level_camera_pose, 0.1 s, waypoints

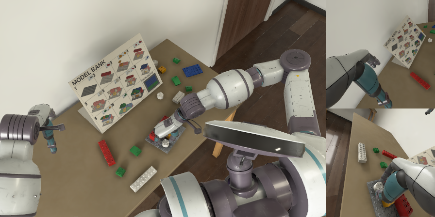R 6 1204 612, 0 100 0, -98 0 -21, 13, tips 21 35 153, 23 82 155, 9 56 78. L -398 907 501, -1 100 0, 27 0 -96, 119, tips 22 14 152, 30 -130 154, 6 -130 154. Base. Camera 1240, 0 84 55, 100 0 0
R501801403500600500402500479013t500500500i500500500m500500500 L401727375499600500527500404119t500500500i500500500m500500500 B500500500

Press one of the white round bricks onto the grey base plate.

R501803403500600500402500479000t502518496i502483496 L401727375500600500528500404119
